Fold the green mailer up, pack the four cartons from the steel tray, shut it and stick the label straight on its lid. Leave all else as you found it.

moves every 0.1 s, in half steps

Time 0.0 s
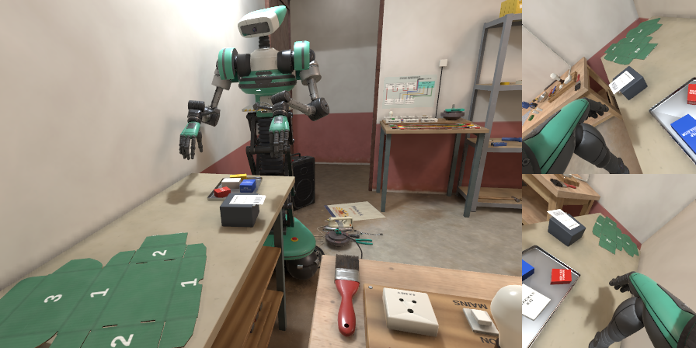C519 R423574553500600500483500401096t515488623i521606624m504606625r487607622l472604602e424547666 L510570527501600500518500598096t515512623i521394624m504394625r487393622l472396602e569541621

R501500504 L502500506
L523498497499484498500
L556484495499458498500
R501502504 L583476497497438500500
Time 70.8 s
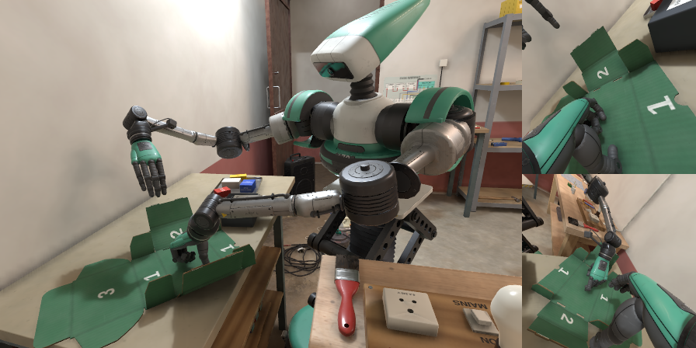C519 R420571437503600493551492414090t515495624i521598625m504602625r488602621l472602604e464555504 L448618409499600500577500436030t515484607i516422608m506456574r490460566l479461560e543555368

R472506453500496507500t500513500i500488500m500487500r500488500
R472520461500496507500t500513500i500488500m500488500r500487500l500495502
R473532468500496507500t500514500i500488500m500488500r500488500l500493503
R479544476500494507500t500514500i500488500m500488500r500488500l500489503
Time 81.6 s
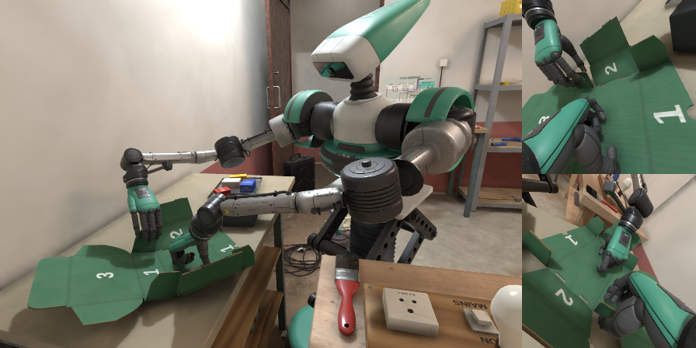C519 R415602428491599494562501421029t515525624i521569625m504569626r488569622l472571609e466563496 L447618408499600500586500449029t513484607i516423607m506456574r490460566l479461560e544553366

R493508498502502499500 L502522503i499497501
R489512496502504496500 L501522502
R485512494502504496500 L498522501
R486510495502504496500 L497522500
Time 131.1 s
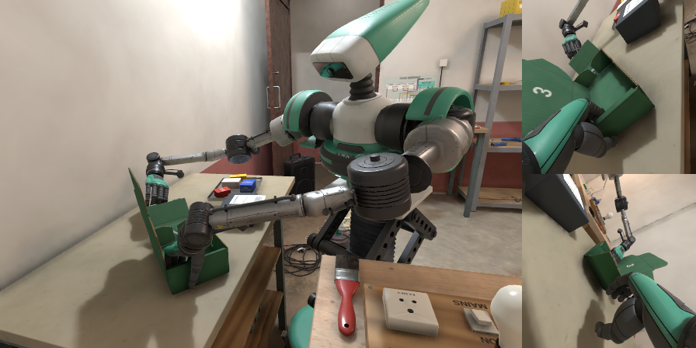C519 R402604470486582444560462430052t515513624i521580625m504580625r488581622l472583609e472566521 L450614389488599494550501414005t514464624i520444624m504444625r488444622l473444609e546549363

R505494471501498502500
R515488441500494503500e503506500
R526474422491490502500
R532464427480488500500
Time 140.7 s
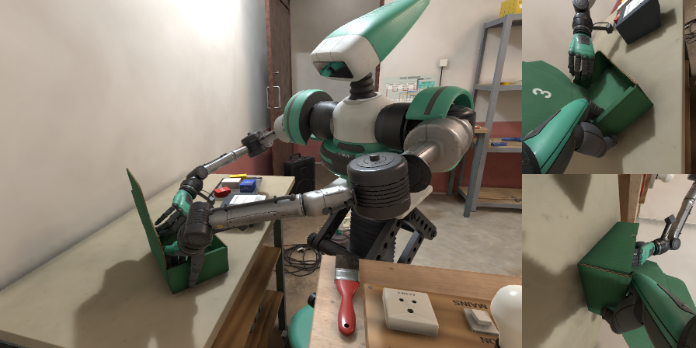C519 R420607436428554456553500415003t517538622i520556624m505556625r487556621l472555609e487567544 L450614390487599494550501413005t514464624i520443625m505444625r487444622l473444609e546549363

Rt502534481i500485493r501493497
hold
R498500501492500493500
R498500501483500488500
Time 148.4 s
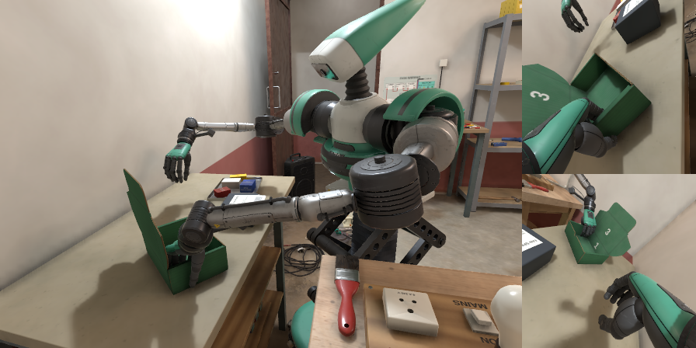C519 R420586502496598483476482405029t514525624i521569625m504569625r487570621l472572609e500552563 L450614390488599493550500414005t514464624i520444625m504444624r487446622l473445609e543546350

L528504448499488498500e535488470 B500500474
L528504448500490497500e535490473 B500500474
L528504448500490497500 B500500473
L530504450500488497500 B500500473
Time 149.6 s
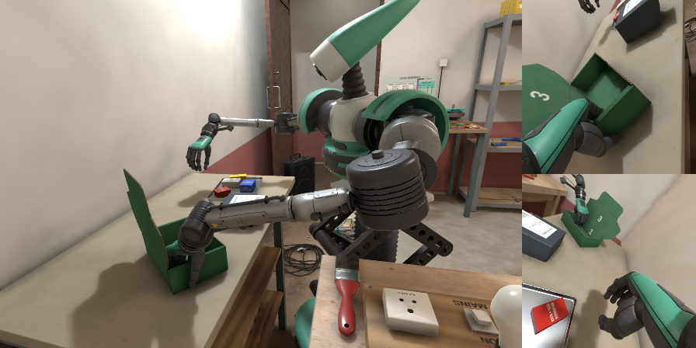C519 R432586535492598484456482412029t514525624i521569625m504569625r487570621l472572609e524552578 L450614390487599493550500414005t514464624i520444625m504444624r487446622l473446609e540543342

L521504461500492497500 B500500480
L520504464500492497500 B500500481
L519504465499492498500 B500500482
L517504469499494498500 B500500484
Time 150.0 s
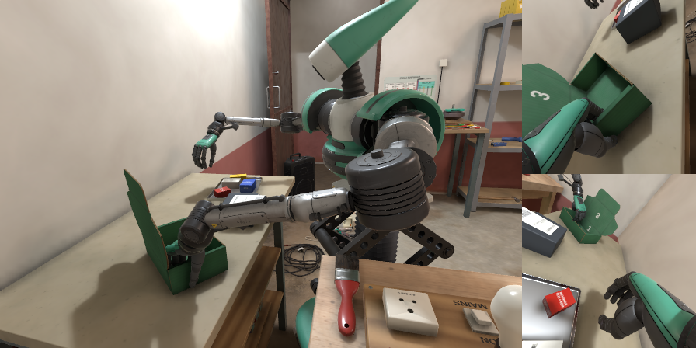C519 R436586543491598484452482414029t514525624i521569625m504569625r487570621l472572609e530552581 L450614390487599493551500414005t514464624i520444625m504444624r488446622l473446609e539542341

L517504472499494498500 B500500485
L513504475 B500500487
L513504477502496499500 B500500488
L511504481502496499500 B500500490
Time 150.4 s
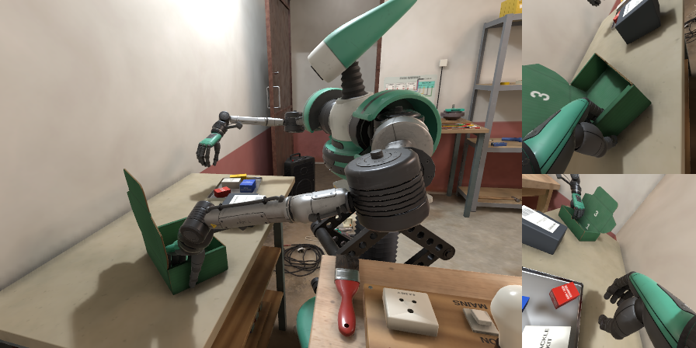C519 R439586548491598485449482416029t514525624i521569625m504569625r487570621l472572609e535552583 L450614390487599493550501413005t514464624i520444625m504444624r488446622l473446609e539542340

L509504486499496498500 B500500492
L506504488 B500500494
L504504492499498498500 B500500495
L504504495
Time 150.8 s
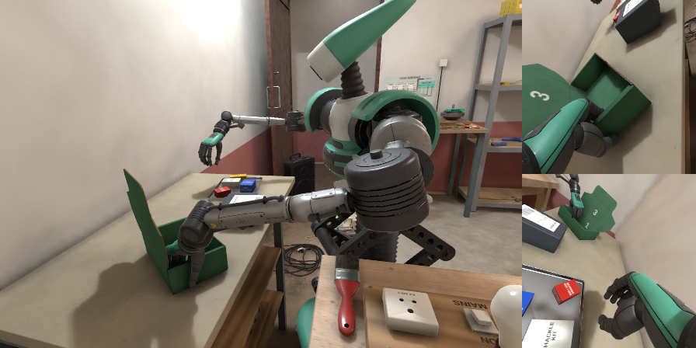C519 R440586550491598485447482417029t514525624i521569625m504569625r487570621l472572609e537552584 L449614390487599493550500414005t514464625i520444625m504444624r488446622l473446609e539542340

Lr500501500l496500500
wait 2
R500502500 L500502500500500500500
Re500498497 Le500496503
Re500494497 L500504500e496488505
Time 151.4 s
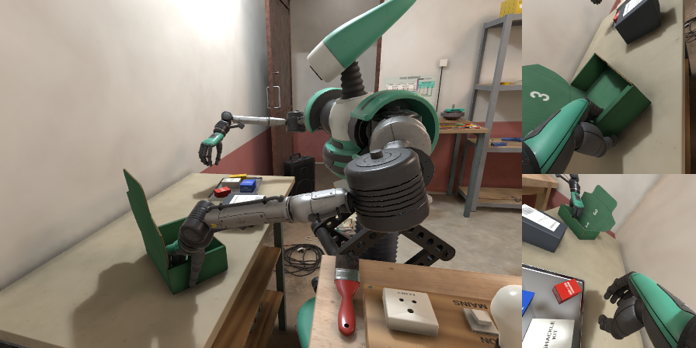C519 R440587551491598485447482417029t514525624i521569625m504569625r487570621l472572609e537552584 L449614390487599493550500413005t514464625i520444625m504444624r488446622l473446609e539542340

R500500500e501486494 Le494480509
Re501484492 Le494478512
Re501480492 Le495474514
R502502499e501480492 L500502500e494476515
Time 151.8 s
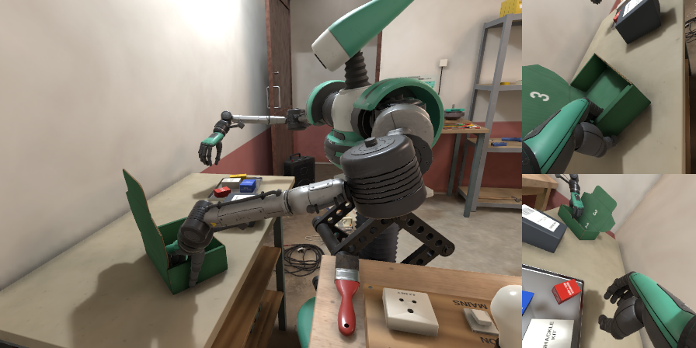C519 R440586551490598485447482417029t514525624i521569625m504569625r487570621l472572609e538548583 L449614390487599493550500414005t514464625i520444625m504444624r488446622l473446609e538537342

R500502500e501482492 Le495480514
R500498500e500486493 L500500500e497484510
R500500500e499492496 Le499490506
hold
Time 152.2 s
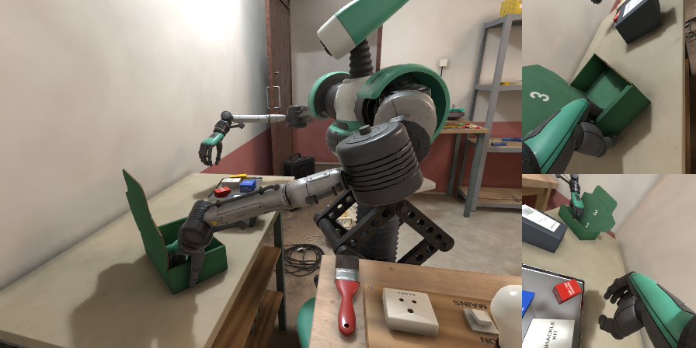C519 R440586550491598485447482417029t514525624i521569625m504569625r487570621l472572609e538546581 L449614390487599493550500414005t514464625i520444625m504444624r488446622l473446609e537534344

Lt500487495i500507497
hold
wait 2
L500500497
hold
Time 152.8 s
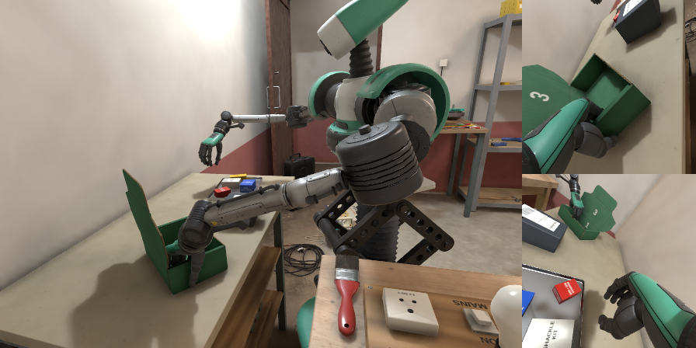C519 R440586551491598485447482417029t514525624i521569625m504569625r487570621l472572609e538546581 L449614390487599493550500413005t514464624i520444625m504444624r488446622l472446609e537534344

hold
L503500498500498500500
L504500499500496500500
L506500501
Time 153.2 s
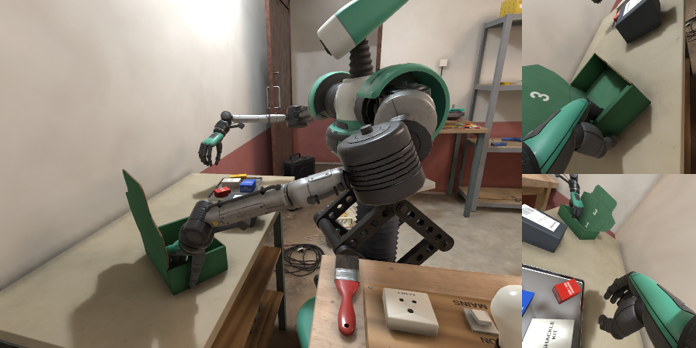C519 R440586551491598485447482417029t514525624i521569625m504569625r487570621l472572609e538546581 L450614389487599492551500414005t514464624i520444624m504444624r488446622l472446609e538533344

L507500502502496499500t501487496m500501500l498500500
L507500502502496499500
L506500501499496498500
L506500501499496498500
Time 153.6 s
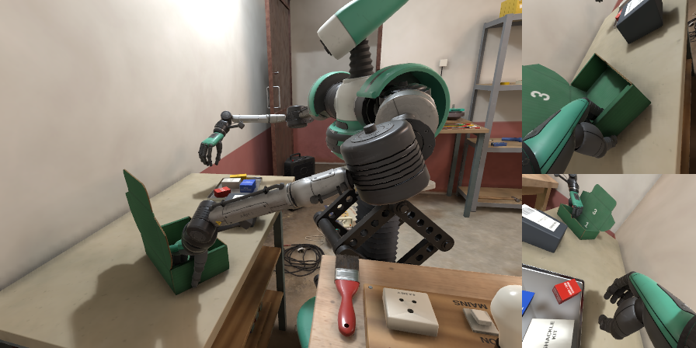C519 R440586550491598485447482417029t514525624i521569625m504569625r487570621l472572609e538546581 L451614390487599492553500415005t514464624i520444624m504444625r488446622l473446609e539533343

hold
L503500500t501490497i500506498
L503498500t500497499i500502499m500501500l499500500
L502496499t500501500i500499500m500499500r500499500l500499500
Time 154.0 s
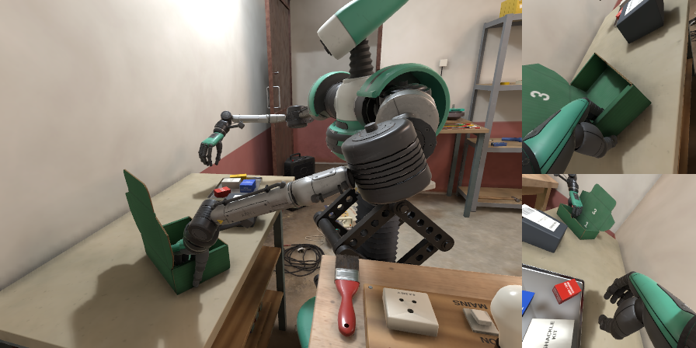C519 R440586550491598485447482417029t514525624i521569625m504569625r487570621l472572609e538546581 L452614390488599492554500416006t514464624i520443625m504444625r488446622l473446609e539533343

L500496500t500501500i500498500m500498500r500498500l500498500
Lt500502500i500498500m500497500r500497500l500498500
Lt500502500i500498500m500497500r500497500l500498500
Lt500506500i500494500m500494500r500493500l499494500
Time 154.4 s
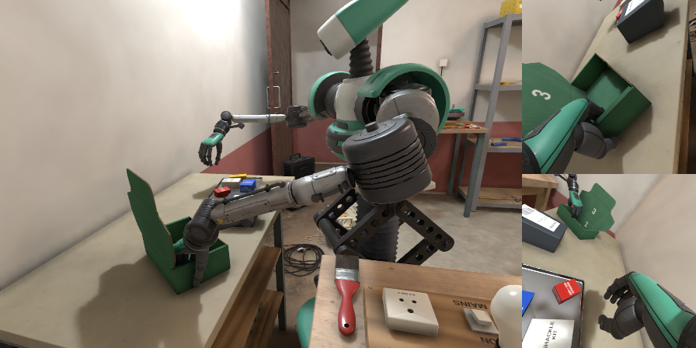C519 R440586550491598485447482417029t514525624i521569625m504569625r487570621l472572609e538546581 L452613390488599492554500416011t514467624i520441625m504441625r488443622l473444609e539532343

Lt501508500i500491501m500491500r500491499l499488500
Lt501506500i501493501r500490500
Ll500491500
Lr500497500
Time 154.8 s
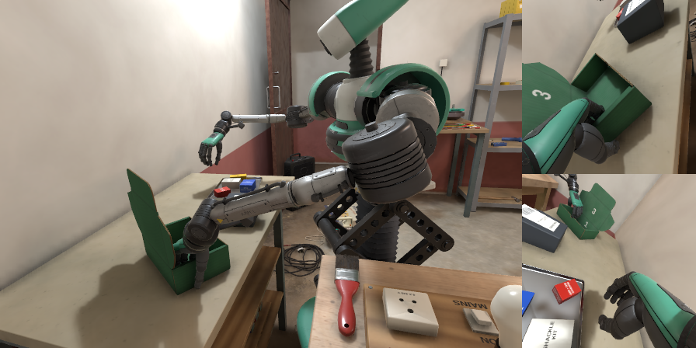C519 R440586550491598485447482417029t514525624i521569625m504569625r487570621l472572609e538546581 L452613390488599492554500416026t515474624i521433626m504432625r488432622l472432609e539532343

hold
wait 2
L502496499
hold
hold
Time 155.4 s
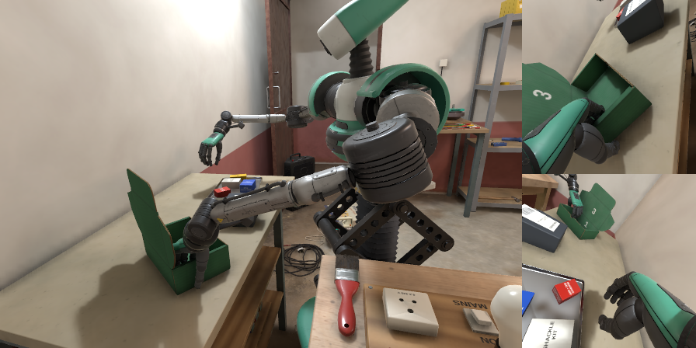C519 R440586550491598485447482417029t514525624i521569625m504569625r487570621l472572609e538546581 L452613390488599492554500416027t515474624i521433626m504432625r488432622l473430609e539532343

hold
Lt500496500i500503500m500502500r500503500l500502500
Lt500494500i500506500m500504500r500505500l500505500
Lt500494500m500504500r500505500
Lt500495500i500506500m500504500r500505500l500504500
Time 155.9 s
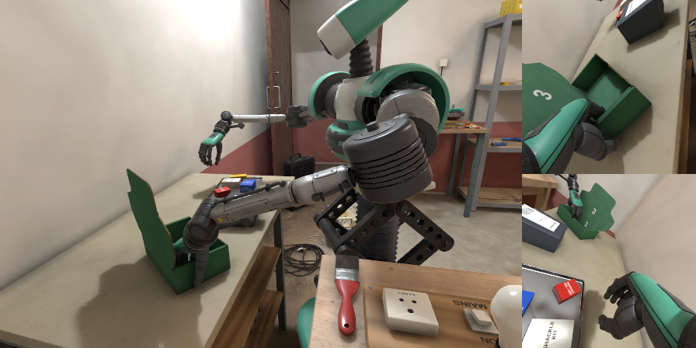C519 R440586550491598485447482417029t514525624i521569625m504569625r487570621l472572609e538546581 L452613390488599492554500416018t515469625i521438626m504435625r488436622l473434609e539532343

Lt500495500i500506500m500504500r500505500l500504500
Lt500495500i500506500m500504500r500505500l500504500
Lt500495500i500506500m500505500r500505500l500504500
Lt500500499i500501499m500505500r500505500l500504500
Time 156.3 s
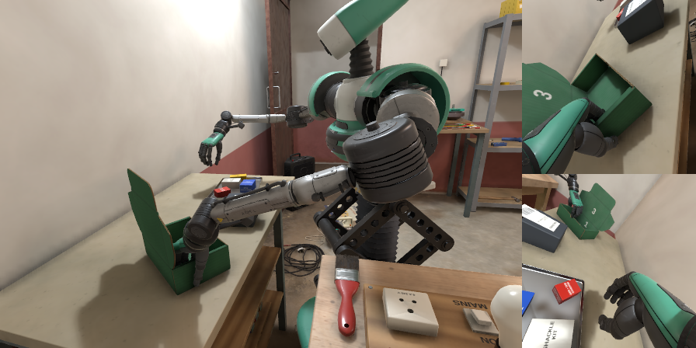C519 R440586550491598485447482417029t514525624i521569625m504569625r487570621l472572609e538546581 L452613390488599492554500416009t515465625i521443626m504440625r488442622l473438609e539532343

Lt500500499m500505500r500505500l500504500
Lm500505500r500505500l500504500
Lm500505500r500504500l500504500
Lt500497500i500501500m500500499r500501500l500505500
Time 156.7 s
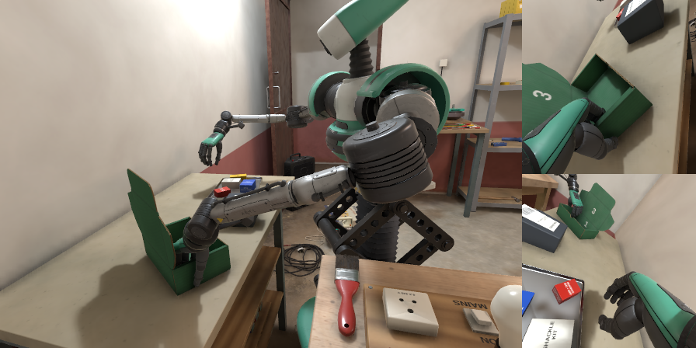C519 R440586550491598485447482417029t514525624i521569625m504569625r487570621l472572609e538546581 L452613390488599492554500416008t515467624i521443625m504446626r487447622l473443609e539532343

Lt501490497i499504499m500500499r500501499
Lt502485495i499506498m500501498r500502499
Lt502485495i499507498m500503499
Lm500504499
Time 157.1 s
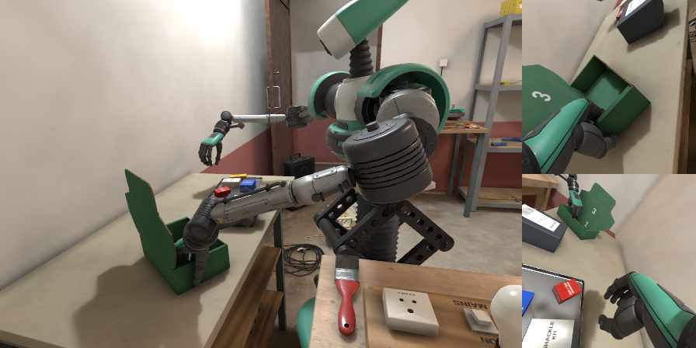C519 R440586550491598485447482417029t514525624i521569625m504569625r487570621l472572609e538546581 L452613390488599492554500416005t515464624i520444625m504445625r487447622l473447609e539532343

Lt501487496r501503499
Li500507497
L502500499
L501500502500504500500
L501500504500510500500
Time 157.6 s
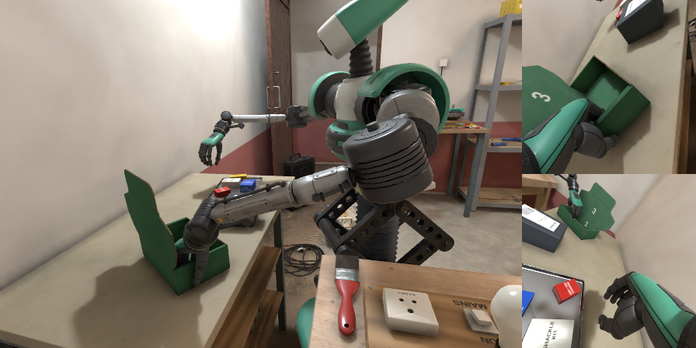C519 R440586550491598485447482417029t514525624i521569625m504569625r487570621l472572609e538546581 L452613390488599492554500416005t515464624i521444625m504446625r488448622l473447609e539532343

L499498508500518500500
L499498508500524500500
L499500511500528500500
L498500514500530500500t499487495i500509497
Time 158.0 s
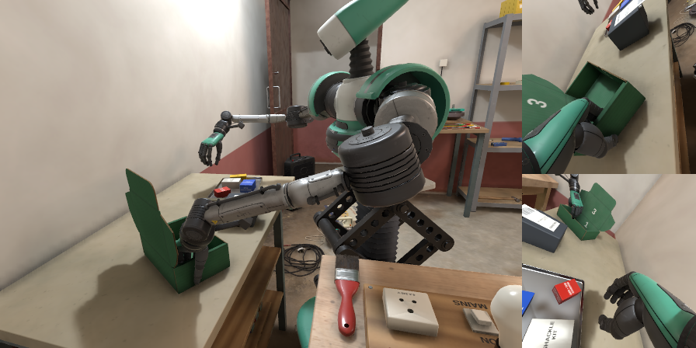C519 R440586550491598485447482417029t514525624i521569625m504569625r487570621l472572609e538546581 L452613392487599494540500408004t517464624i521443625m504446625r488450621l473447609e538534344

L498500514500530500500
L500500513500528500500
L499498508500520500500
L499498506500514500500t498490497i499506498m500502499e489498509
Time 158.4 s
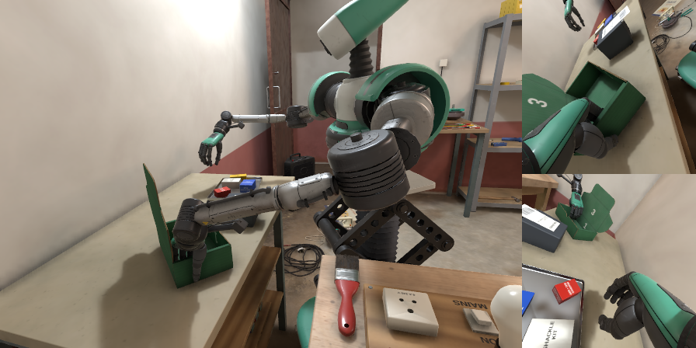C519 R440586550491598485447482417029t514525624i521569625m504569625r487570621l472572609e538546581 L451613394486599496524500403004t516464624i521443625m504446625r488449621l473447609e534537347

Lt499497499i500502499m500501499
Lt500501500i500500499m500499500r500499500l500499500
Lt500501500i500499500m500498500r500498500l500498500
L500498500t500502500i500498500m500498500r500497500l500497500
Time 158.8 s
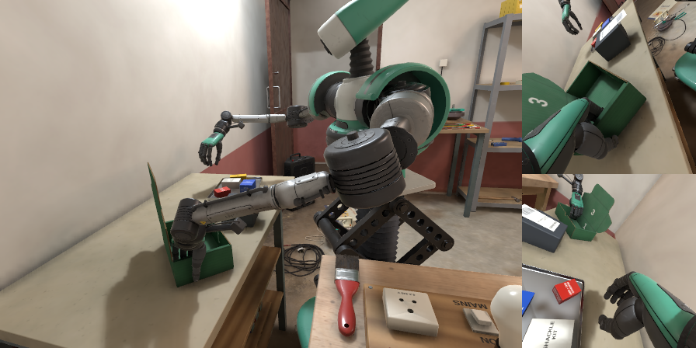C519 R440586550491598485447482417029t514525624i521569625m504569625r487570621l472572609e538545581 L451613394486599497520500402007t516466624i521442625m504445625r488449621l473447609e534536347

Lt500502500i500498500m500497500r500497500l500497500
Lt500506500i500494500m500493500r500492500l500493500
Lt499508500i500491500m500489500r500489500l500490500
Lt499506500i500493500
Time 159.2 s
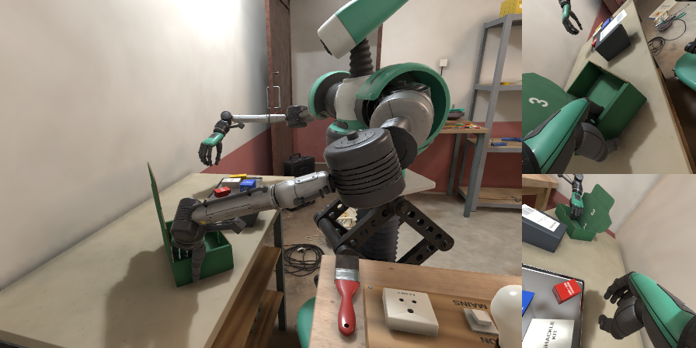C519 R440586550491598485447482417029t514525624i521569625m504569625r487570621l472572609e538545581 L451613395486599497520500402019t516471624i521436625m504438625r488441621l473439609e534536347

Lr500491501l499491500
hold
hold
Re499512496
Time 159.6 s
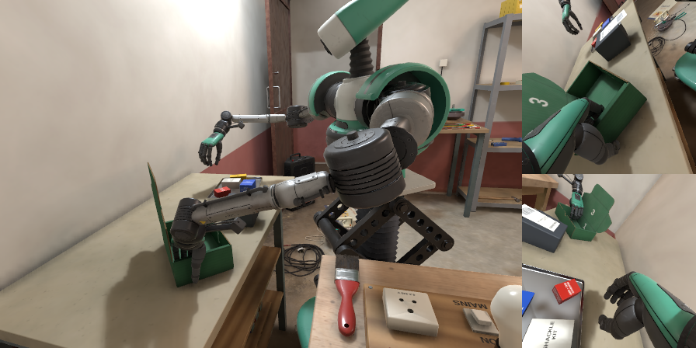C519 R440586550491598485447482417029t514525624i521569625m504569625r487570621l472572609e538545581 L451613394486599497520500402027t515474624i521432625m504433625r488432622l472430609e534536347

Re496532488
Re494550479
Re491558472
Re489558466
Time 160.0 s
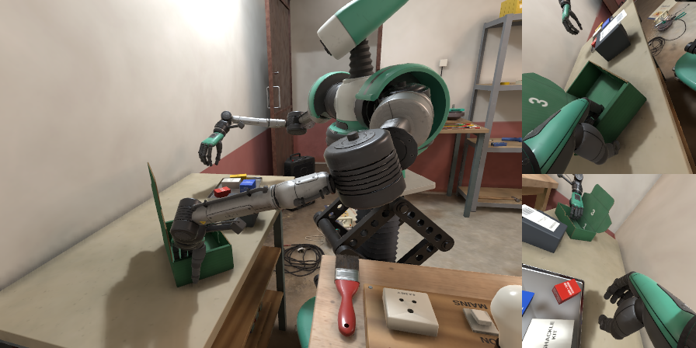C519 R440586551490598485447482417029t514525624i521569625m504569625r487570621l472572609e537554577 L451613395486599497520500402027t515474624i521432625m504433625r488432622l472430609e534536347

Re484558459
Re480556455
Re477554450
Re478542454
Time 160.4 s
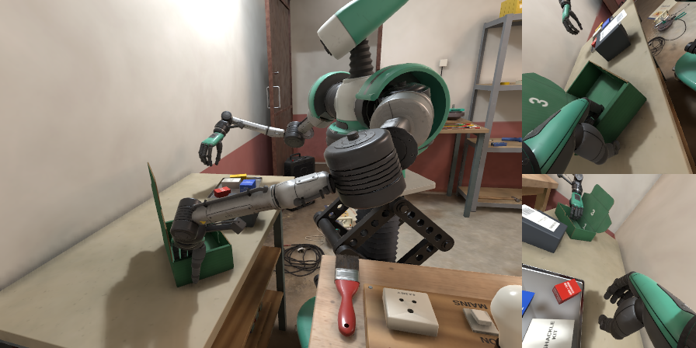C519 R440586551490598485447482417029t514525624i521569625m504569625r487570621l472572609e534565569 L451613395486599497520500402027t515474624i521432625m504433625r488432622l472430609e534536347

hold
R502500499
hold
hold
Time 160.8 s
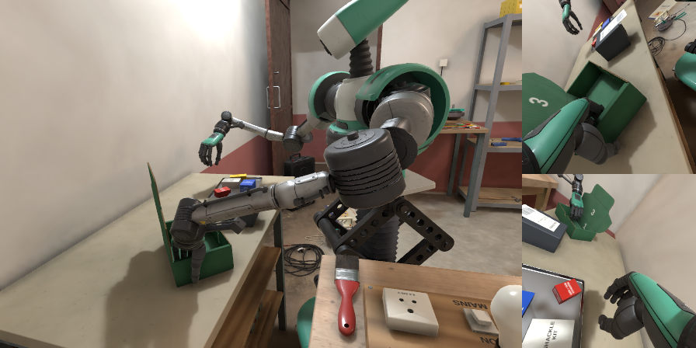C519 R440586550490598485447482417029t514525624i521569625m504569625r487570621l472572609e532568565 L451612394486599497520500402027t515474624i521432625m504433625r488432622l472430609e534536347

hold
R536510490508490504500t501493500i500507500m500506500r500507500l500507500 L504460502
R574520481514480509500t501487500i500513500m500512500r500512500l501510500 L511418504
R597526476520476513500t500483500i500517500m500516500r500515501l500516499 L516390505e523454477
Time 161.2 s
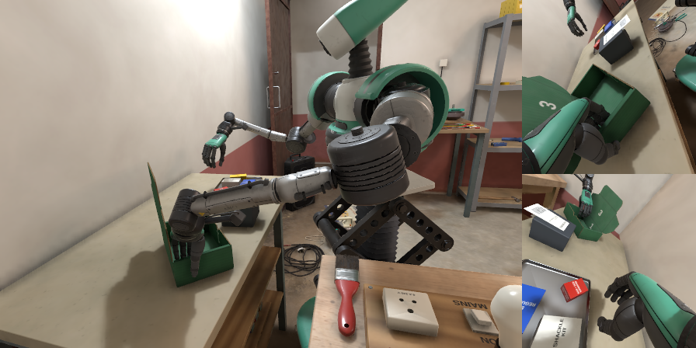C519 R446589549489599489453485413041t515519624i521575625m504575625r487576621l472578610e538570567 L452605395486599497520500402027t515474624i521432625m504433625r488432622l472430609e535533346

R599524475518476514500t500482500i500517500m500517500r500517500l500516498e588532503 L524398505497498500500t500503500i500497500m500496500r500497500l500497500e524454479
R596528474519474511500t500482500i500517500m500518500r500517500l500515496e588530496 L527422499482486496500t500508500i500492500m500491500r500491500l500491500
R595530475519474511500t500485500m500515500r500514500l500511496 L531450491465470494500t500514500i500487500m500486500r500488500l500486500
R595528475519474511500i500509500r500509500l500507497 L533466484459456496500t500515500i500486500m500486500r500487500l500486500
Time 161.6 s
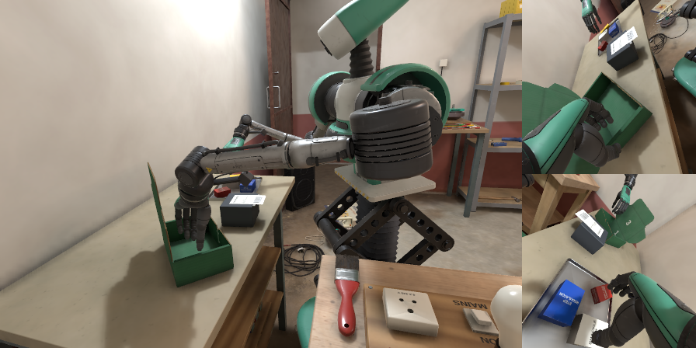C519 R466594545480598500469493405085t515497624i521596625m504597625r487597622l473595607e557576567 L457589394488598484529488405042t515482624i521424625m504424625r488424622l472421609e540524342

R591526478517476509500 L534468479465446504500r500490499
R562516485512484506500 L535470473475440514500
L532474466486434521500
R502500499500498500500 L524478459496430528500r500499500
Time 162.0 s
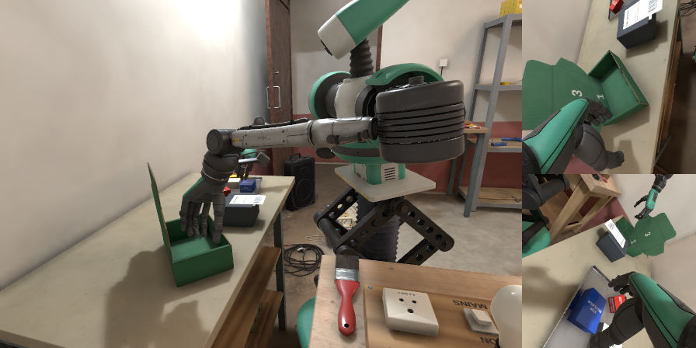C519 R478597542474597505480500402093t515493624i521601625m504601625r487601622l472600605e569578565 L464583389492593464560475424062t515492624i521415625m503415625r488414621l472412609e548519338

L519480453506426534500
L517482449515424539500
L514486446520424543500
L510488444524428545500
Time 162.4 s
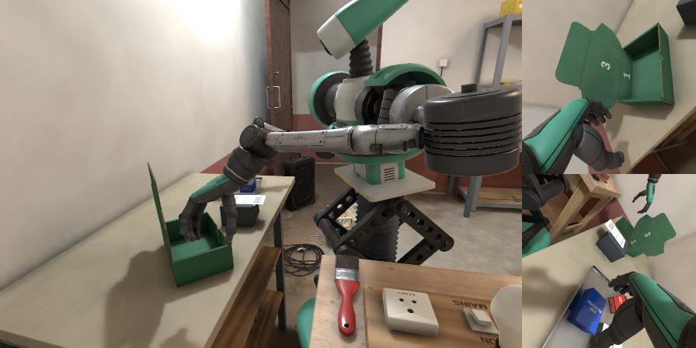C519 R478597542475597505481500402093t515493624i521601625m504601625r487601622l472600605e569578565 L468579378487593465595502470062t515492624i521415625m503415625r488414621l472412609e562523334

L503488445528430547500
L491488446530436550500
L481492449533442553500
L472496456533450556500
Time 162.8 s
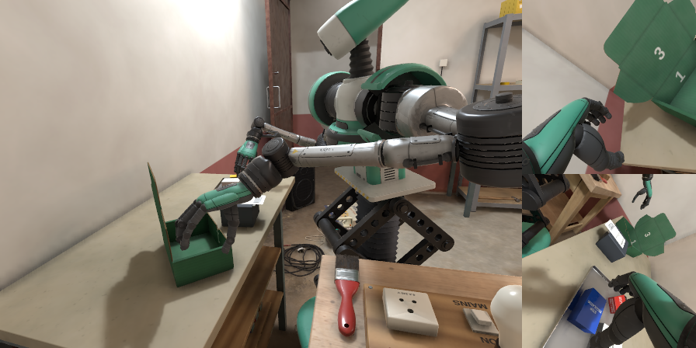C519 R478597542475597505481500402093t515493624i521601625m504601625r487601622l472600605e569578565 L466577368469592475592536517062t515492624i521415625m503415625r488414621l472412609e571525333

L465498461532456558500
L462498466531468564500
L464500472531478567500
L476500485521490547500
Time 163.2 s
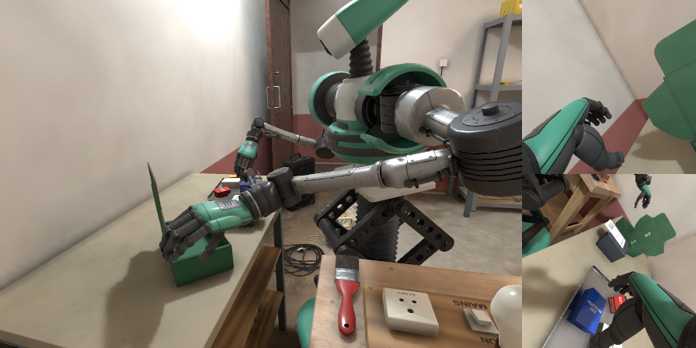C519 R478597542475597505481500402093t515493624i521601625m504601625r487601622l472600605e569578565 L458576361437576483563562547062t515492624i521415625m503415625r488414621l472412609e569528333

hold
L497498500
hold
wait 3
R502498499
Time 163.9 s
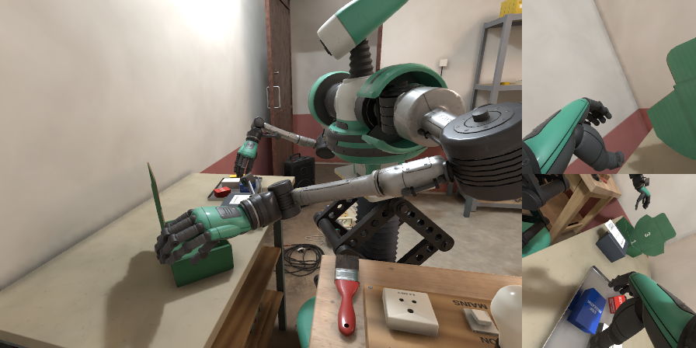C519 R478597542475597505481500402093t515493624i521601625m504601625r487601622l472600605e569578565 L456576361431571485556566550062t515492624i521415625m503415625r488414621l472412609e568529333

hold
hold
hold
R500522500
R500544500
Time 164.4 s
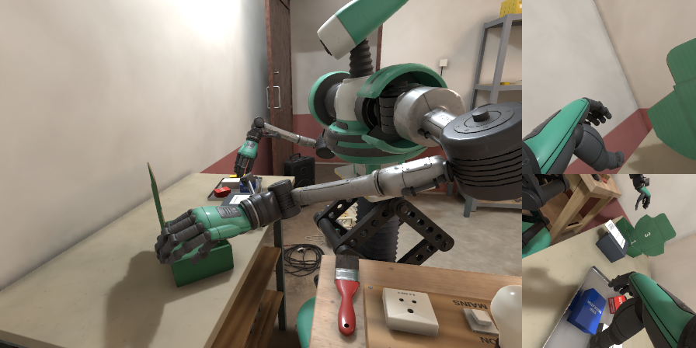C519 R478597542475597505481500402093t515493624i521601625m504601625r487601622l472600605e569578565 L456576361431571485556566550062t515492624i521415625m503415625r488414621l472412609e568529333

R501558502
R501556502t500505500i500497500m500497500r500498500l500498501
R500544500t500507500i500495500m500495500r500496500l500496502
R502530499i500495500r500496500l500496502
